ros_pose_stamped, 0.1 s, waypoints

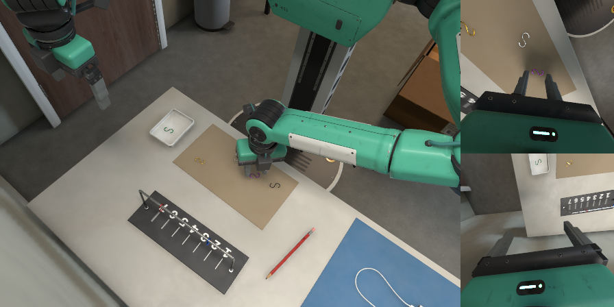R 649 -244 306, 0 0 -100, 0 100 0, 110. L 462 69 33, 0 0 -100, -67 74 0, 35. Camera 873 218 798, -46 -26 -85, -56 83 5
right_pose: {position: {x: 0.6494, y: -0.2437, z: 0.3057}, orientation: {x: 0.000, y: -1.000, z: 0.000, w: 0.001}}
right_gripper: {position: 0.1100}
left_pose: {position: {x: 0.4615, y: 0.0685, z: 0.0333}, orientation: {x: -0.361, y: 0.933, z: 0.000, w: 0.002}}
left_gripper: {position: 0.0353}

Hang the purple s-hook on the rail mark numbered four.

right_pose: {position: {x: 0.6492, y: -0.2444, z: 0.3055}, orientation: {x: 0.000, y: -1.000, z: 0.000, w: 0.001}}
left_pose: {position: {x: 0.4604, y: 0.0689, z: 0.0185}, orientation: {x: -0.364, y: 0.931, z: 0.001, w: 0.002}}
